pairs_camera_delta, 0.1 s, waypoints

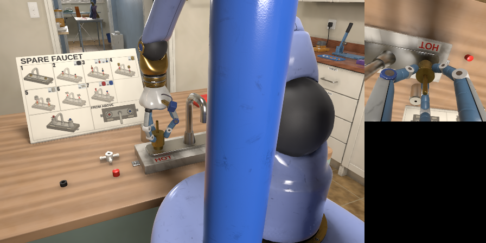R -72 36 806, 1 91 42, -100 3 -4, 32, tips 0 -24 146, 22 11 146, -21 12 146. Base. Camera 1290, -1 -91 -41

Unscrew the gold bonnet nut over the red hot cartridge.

position x=+0 y=+0 z=+1 rotation rx=-0.3 ry=-36.3 rz=-16.5 grip=-14 thumb thumb_x=+0 thumb_y=+13 thumb_z=-5 index index_x=-15 index_y=-8 index_z=-8 middle middle_x=+16 middle_y=-8 middle_z=-8 | base forward=+0 left=+0 turn_left=+0.0
